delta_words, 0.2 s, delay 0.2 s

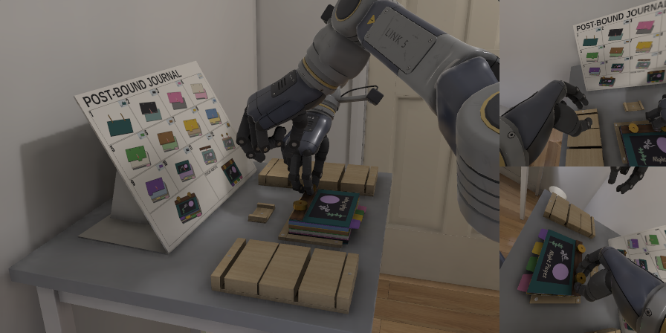R 109 358 866, 1 100 0, -62 0 -78, 17, tips 15 30 124, 25 62 125, 6 63 125, -10 42 56, -22 41 52. L 31 222 679, 1 94 34, 100 -1 -1, 26, tips 15 -26 124, 24 -67 125, 6 -68 125, -10 -40 66, -21 -39 59. Base. Camera 414, -1 34 94, 100 3 0

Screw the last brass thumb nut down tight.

R up 1 cw 15 close 15t503513496i498492497m500495499r500500499l500500500 L right 0 close 1t500500500i500500500r500500500l501500499 B500500500
